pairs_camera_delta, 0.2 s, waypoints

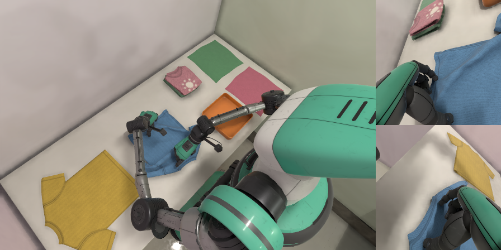R -15 158 1013, -10 46 88, -74 56 -37, 49, tips 15 3 124, 15 91 125, 7 43 74, -10 40 66, -22 39 59. L -172 10 1076, -10 46 88, -28 84 -47, 50, tips 15 -2 124, 15 -91 125, 6 -43 74, -10 -40 66, -21 -39 60. Base. Camera 992, 10 -46 -88

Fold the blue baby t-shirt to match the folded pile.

R: position x=+0 y=+1 z=+0 rotation rx=-0.1 ry=+0.6 rz=+1.2 grip=+1 thumb thumb_x=+1 thumb_y=+0 thumb_z=+0 index index_x=+0 index_y=+0 index_z=+0 middle middle_x=+0 middle_y=+0 middle_z=+0 ring ring_x=+0 ring_y=+0 ring_z=+0 little little_x=+0 little_y=+0 little_z=+0 | L: position x=+1 y=+1 z=+0 grip=+1 thumb thumb_x=+0 thumb_y=+0 thumb_z=+0 index index_x=+0 index_y=-1 index_z=+0 middle middle_x=+0 middle_y=+0 middle_z=+0 ring ring_x=+0 ring_y=+0 ring_z=+0 little little_x=+1 little_y=+0 little_z=-1 | base forward=+0 left=+0 turn_left=+0.0
